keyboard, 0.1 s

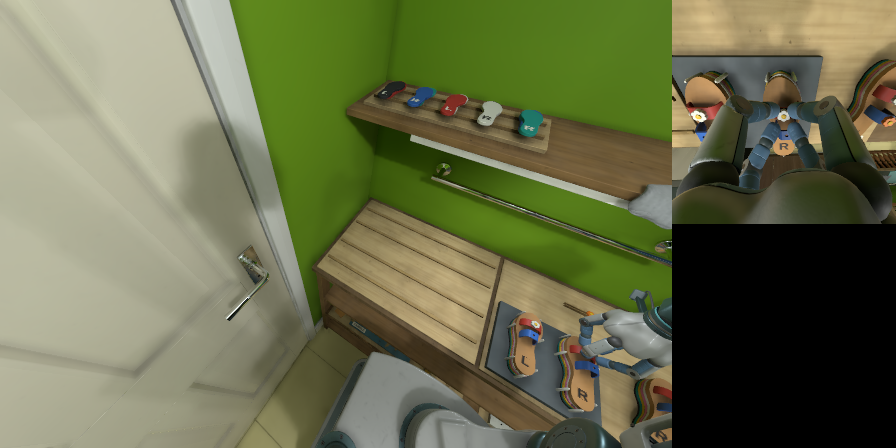R 644 629 113, -1 100 -9, 19 -9 -98, 22, tips 0 -21 157, 20 0 157, 0 20 157, -20 0 157. Base. Camera 1496, 0 77 64, 100 0 0

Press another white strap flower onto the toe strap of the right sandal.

> a1 r1 s1 i2 x7 thumb 0 3 0 index -3 0 0 middle 0 -3 0 ring 2 0 0
